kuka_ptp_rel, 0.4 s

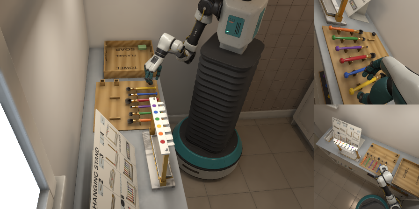R joints 5 12 131 3 -98 17, 411 -286 94, 0 0 -100, 98 -20 0, 35, tips 15 22 125, 24 72 125, 6 72 125, -10 40 66, -21 39 60. Torso joints 345. Base. Camera 1450 311 1016, -65 -35 -68, -52 85 6

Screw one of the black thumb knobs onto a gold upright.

PTP_REL {A1 0.24, A2 -0.33, A3 -0.25, A4 -0.27, A5 -0.07, A6 -0.29}
GRIP(35.1)
SET_base({forward -21.3, left -12.4, turn_left -5.89})
